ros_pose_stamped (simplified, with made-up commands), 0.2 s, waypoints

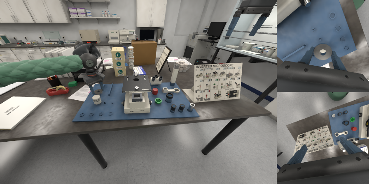R 679 -528 1377, 0 0 -100, 0 100 0, 110. L 682 269 1033, -1 0 -100, -73 68 1, 57. Base. Head -1 36. Camera 149 -3 1417, 80 -2 -60, -3 -100 0
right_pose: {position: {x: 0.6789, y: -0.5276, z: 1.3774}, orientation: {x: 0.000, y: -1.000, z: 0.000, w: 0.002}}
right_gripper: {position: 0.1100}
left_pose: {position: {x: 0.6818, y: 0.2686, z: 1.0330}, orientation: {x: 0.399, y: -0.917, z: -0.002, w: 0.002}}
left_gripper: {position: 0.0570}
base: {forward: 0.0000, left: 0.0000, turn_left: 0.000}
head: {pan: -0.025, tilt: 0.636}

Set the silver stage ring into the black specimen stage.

right_pose: {position: {x: 0.6779, y: -0.5276, z: 1.3769}, orientation: {x: 0.000, y: -1.000, z: 0.000, w: 0.000}}
left_pose: {position: {x: 0.7047, y: 0.2141, z: 1.0555}, orientation: {x: 0.399, y: -0.917, z: -0.001, w: 0.002}}
left_gripper: {position: 0.0471}
base: {forward: 0.0001, left: 0.0001, turn_left: 0.000}
